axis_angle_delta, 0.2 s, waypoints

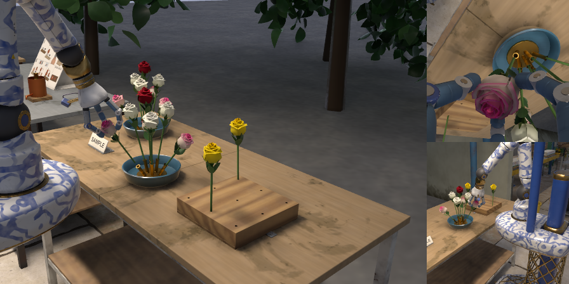R 381 107 164, 34 -14 -93, 93 21 31, 45, tips 0 -30 146, 27 15 147, -26 15 146. Base. Camera -237 -1074 611, 62 70 -35, 75 -66 2

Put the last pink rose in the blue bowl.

position: 0.0 0.1 -0.3; rotation: 0.79 -0.61 -0.03 0.4; gripper: 3.0; thumb: 0.0 0.3 -0.1; index: -0.6 -0.3 -0.2; middle: 0.5 -0.3 -0.2
base: 0.0 0.0 0.0
